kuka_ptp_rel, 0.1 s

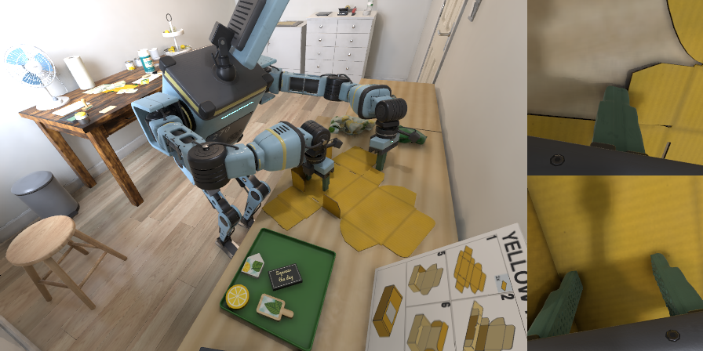R joints 128 16 -94 87 95 -78 -8, 542 3 16, 3 16 -99, 98 -17 0, 66. L joints 119 28 -77 64 83 -86 26, 682 202 19, 13 -14 -98, -17 -98 11, 0. Torso joints 280. Base. Camera 836 -554 594, -53 54 -66, 75 66 -7

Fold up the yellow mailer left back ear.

L: PTP_REL {A1 -0.24, A2 0.25, A3 0.37, A4 0.55, A5 0.30, A6 0.32, A7 0.16}
L: GRIP(0.3)
